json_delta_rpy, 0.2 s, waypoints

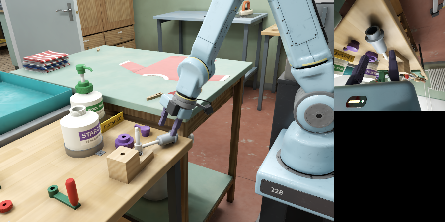R 231 -348 64, 24 -27 -93, 37 91 -17, 49. Base. Camera 844 51 475, -75 -51 -43, -55 84 -4

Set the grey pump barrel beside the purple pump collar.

{"arm": {"position": {"x": 3.0, "y": -4.0, "z": -6.0}, "rotation": {"roll": 0.0, "pitch": 0.0, "yaw": -0.5}}}
